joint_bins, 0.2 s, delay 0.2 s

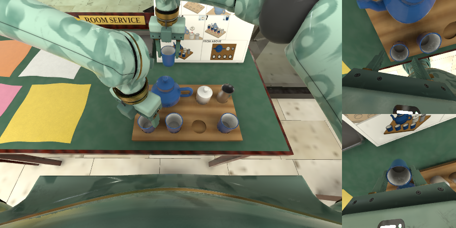R joints 109 -4 -106 49 -104 100 -155, 602 10 927, 0 -1 -100, -9 -100 1, 57. L joints 118 26 -107 133 120 -87 98, 335 81 920, 1 0 -100, -53 -85 -1, 73. Torso joints 256. Base. Head 0 63. Camera 164 0 1270, 45 0 -89, 0 -100 0

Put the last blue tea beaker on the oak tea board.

138 154 132 172 127 129 157 121 134 144 131 129 142 119 126 170 128 128 128 128 128 128
